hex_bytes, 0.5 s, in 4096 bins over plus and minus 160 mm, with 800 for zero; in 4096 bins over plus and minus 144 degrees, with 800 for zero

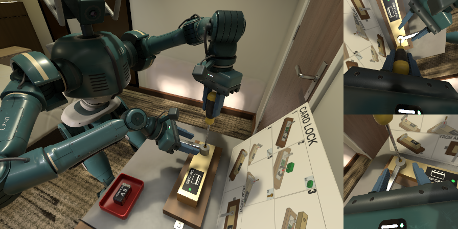R 70 406 392, 83 55 12, 14 1 -99, 58. L 114 275 399, -1 100 -1, -58 0 82, 29. Base. Camera 524, 1 59 80, 100 -1 0

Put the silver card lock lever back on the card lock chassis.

8008008008008008007817E481E8027FD802B65FF3800800800
